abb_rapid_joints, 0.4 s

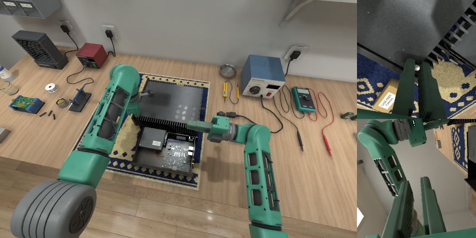R joints -2 -9 67 33 123 -105 34, 513 28 216, 2 100 0, 0 0 -100, 14. L joints 2 18 72 4 35 -116 146, 588 267 91, -1 6 -100, -95 -32 -1, 8. Torso joints 415. Base. Head 10 60. Camera 265 12 682, 49 9 -87, 18 -98 0
T_ROB_R: MoveAbsJ [-2.5,-9.0,67.1,33.5,122.6,-104.6,34.5], vmax, fine, tool0;
T_ROB_R: g_MoveTo 14.0;
T_ROB_L: MoveAbsJ [1.6,18.1,72.4,3.5,35.1,-115.8,145.7], vmax, fine, tool0;
T_ROB_L: g_MoveTo 7.9;
Set_torso [415.3];
Set_base [0.0,0.0,0.0];
Set_head [10.1,60.1];

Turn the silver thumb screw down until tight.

T_ROB_L: MoveAbsJ [1.6,17.0,69.9,8.9,36.5,-118.1,107.2], vmax, fine, tool0;
T_ROB_L: g_MoveTo 0.3;
